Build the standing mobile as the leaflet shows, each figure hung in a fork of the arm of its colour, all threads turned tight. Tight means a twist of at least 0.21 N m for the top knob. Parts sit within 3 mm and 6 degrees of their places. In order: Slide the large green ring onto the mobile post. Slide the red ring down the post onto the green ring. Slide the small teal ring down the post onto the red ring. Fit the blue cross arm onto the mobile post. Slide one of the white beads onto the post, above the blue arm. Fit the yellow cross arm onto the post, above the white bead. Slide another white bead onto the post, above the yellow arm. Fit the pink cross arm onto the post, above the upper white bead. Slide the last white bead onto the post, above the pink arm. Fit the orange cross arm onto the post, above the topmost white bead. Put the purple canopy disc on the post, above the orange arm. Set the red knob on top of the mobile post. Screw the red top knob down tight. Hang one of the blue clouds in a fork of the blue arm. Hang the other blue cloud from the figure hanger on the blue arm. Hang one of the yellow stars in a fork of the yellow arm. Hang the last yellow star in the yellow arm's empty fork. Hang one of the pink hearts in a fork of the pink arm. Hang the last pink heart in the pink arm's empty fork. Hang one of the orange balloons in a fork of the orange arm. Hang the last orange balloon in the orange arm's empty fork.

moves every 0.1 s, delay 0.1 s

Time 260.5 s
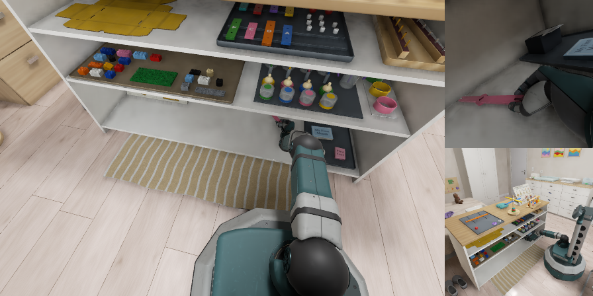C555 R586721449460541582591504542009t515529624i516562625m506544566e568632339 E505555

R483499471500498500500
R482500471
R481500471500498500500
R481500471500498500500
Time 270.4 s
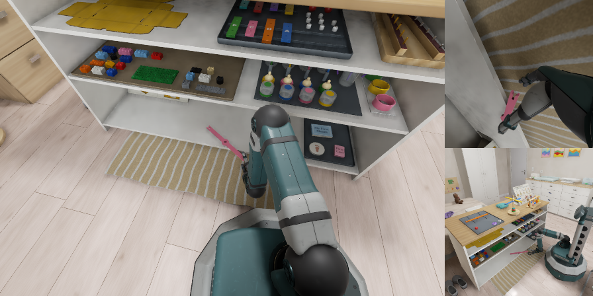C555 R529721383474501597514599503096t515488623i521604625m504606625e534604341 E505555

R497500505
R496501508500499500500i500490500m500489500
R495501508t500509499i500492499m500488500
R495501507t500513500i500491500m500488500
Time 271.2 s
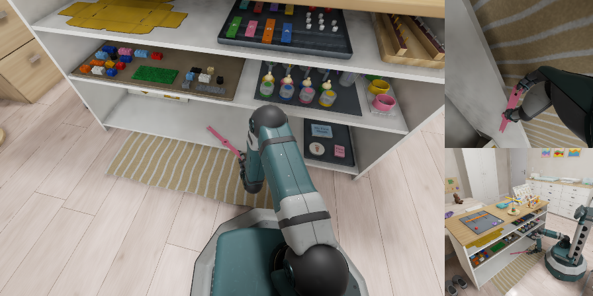C555 R526721388472501596513599503051t515513624i521579626m504580626e532604340 E505555

R496500508t501500500m500499500
R495501507500500500500t501506499i500494499m500497499
R495501507t500501500i500499500m500499500
R496503505500500500500t500501500
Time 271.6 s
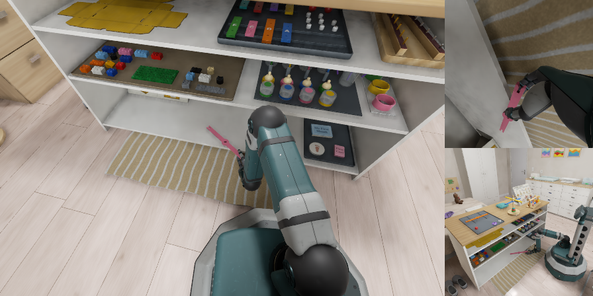C555 R524721391472501596513599503043t516517624i521575625m504577625e532604340 E505555

R498504503t500502500i500498500m500497500
R499505501500500500500t500504500m500498500
R500504501t500502500m500497500
Rt500505499i500496499m500498499
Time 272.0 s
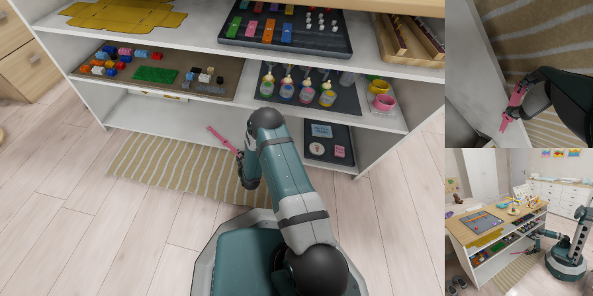C555 R523723392472501596512599503039t516520624i521573625m504574625e531606341 E505555

R500501500t500501500i501500500m500498500
Rt500505500i500497500m500498500
Rt499499501i500501501m500499501
Rt500503500i500497500m500499500
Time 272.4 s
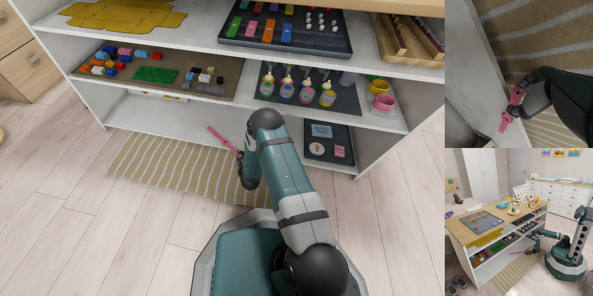C555 R523724392472501596512599503034t516523624i521571625m504572625e531606341 E505555

Rt500503500i500495500m500495500
Rt500504500
Rt500504500i500495500m500495500
Rt500503500i500495500m500495500
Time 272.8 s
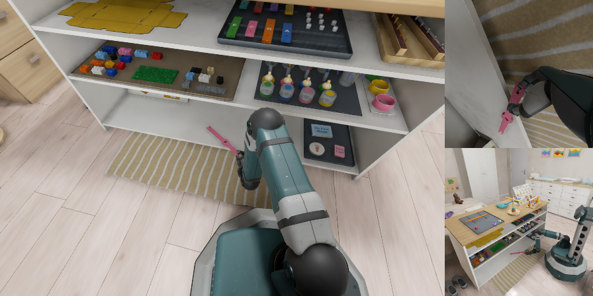C555 R523724392472501596512599503026t516526624i521566625m504568625e531606341 E505555

Rt500503500i500495500m500495500
Rt500503500i500495500m500495500
Rt499504500i500495500m500495500
Rt499504500i500495500m500495500
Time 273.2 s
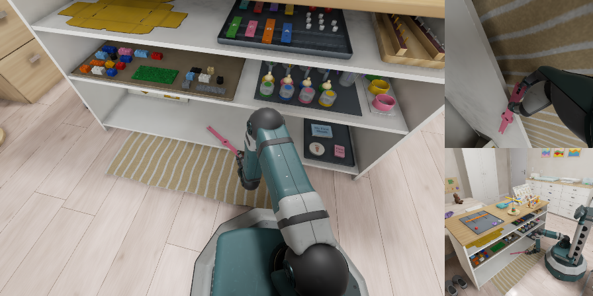C555 R523724392472501596512599503017t516529624i521560625m504562625e531606341 E505555

Rt500504500i500495500m500495500
Rt500504500i500495500m500495500
Rt500504500i500494500m500495500
Rt500504500m500494500
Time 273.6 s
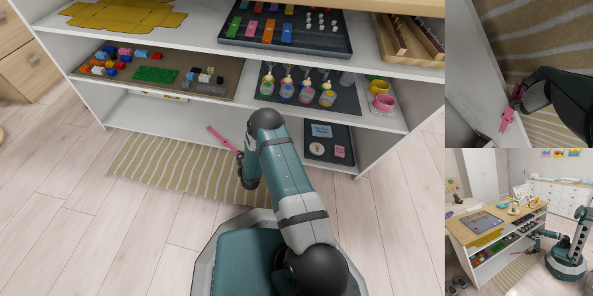C555 R523724392472501596512599503007t515534624i521555626m504556626e531606341 E505555

Rt500503499i500496498m500499499
Rt501511496i499492496m500498498
Rt502519493i499488495m500496497
Rt502521492i499487494m500495497
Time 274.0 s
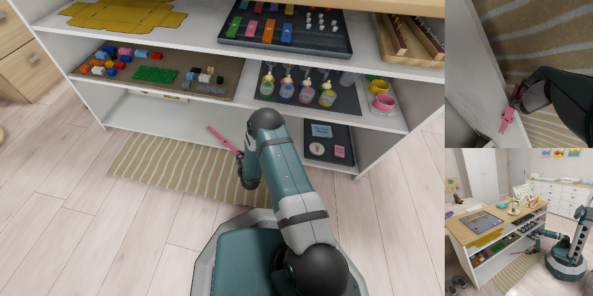C555 R523724392472501596512599503004t515535624i521553625m504554625e531606341 E505555

Ri499486494m500494497
Rm500493497
hold
hold
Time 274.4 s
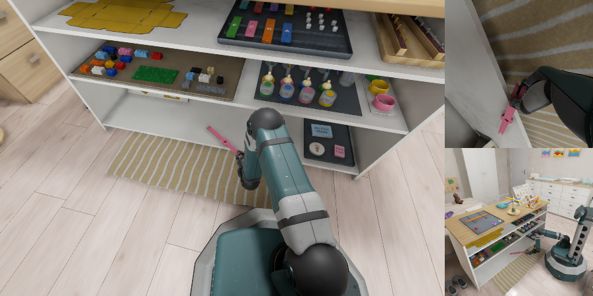C555 R523724392472501596512599503003t515536624i521553625m504553625e531606341 E505555

R500496500
R500492500
R500490500
R500490500
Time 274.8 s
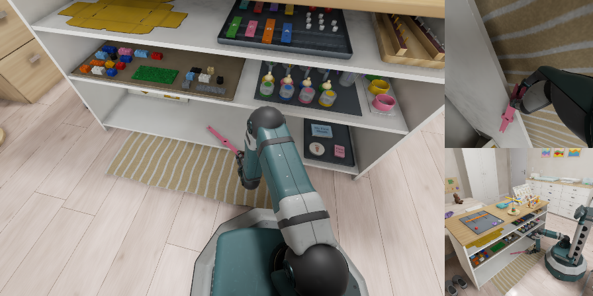C555 R523722392472501596512599503003t515536624i521553625m503553625e531605340 E505555

R500490500
R500490500
R500491500
R499492500
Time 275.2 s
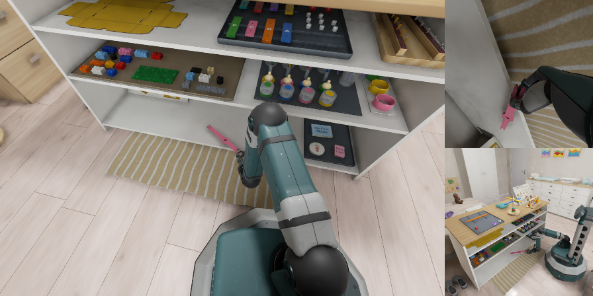C555 R524718392472501596512599503003t515535624i521552625m503553625e531601340 E505555

R499495500
hold
hold
R500500500
R500498500
